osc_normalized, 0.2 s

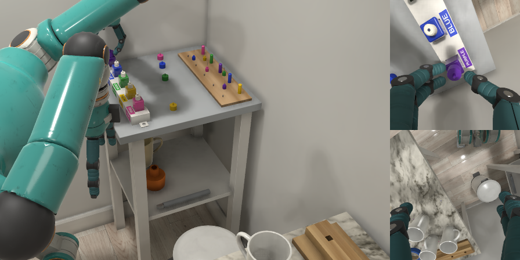R 331 -184 241, 0 0 -100, 0 100 0, 126, tips 0 -75 146, 12 74 147, -12 74 147. L 224 566 93, 1 0 -100, -99 10 -1, 27, tips 0 22 145, 12 -22 147, -12 -22 147. Base. Camera 504 -875 847, 1 80 -60, 100 0 2

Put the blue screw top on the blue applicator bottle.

[0.000, 0.000, 0.000, 0.000, 0.000, 0.000, -1.00, 0.000, 0.000, 0.000, 0.000, 0.000, 0.000, 0.000, 0.000, 0.000, 0.070, 0.017, 0.102, -0.003, 0.013, 0.181, 0.57, 0.000, 0.000, 0.000, 0.000, 0.000, 0.000, 0.000, 0.000, 0.000, 0.000, 0.000, 0.000]
